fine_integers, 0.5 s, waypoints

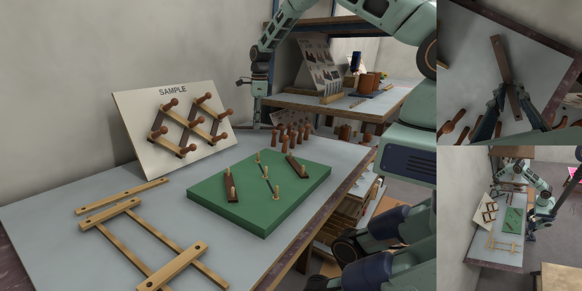R 603 -180 774, 0 0 -100, 63 -78 0, 21. Base. Camera 24 705 1073, 63 -69 -36, -74 -67 0
60345,-17980,77403,29626,10407,68,2133,0,0,0

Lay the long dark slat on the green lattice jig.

56614,-13031,86209,30570,7041,61,13,-27,8,4
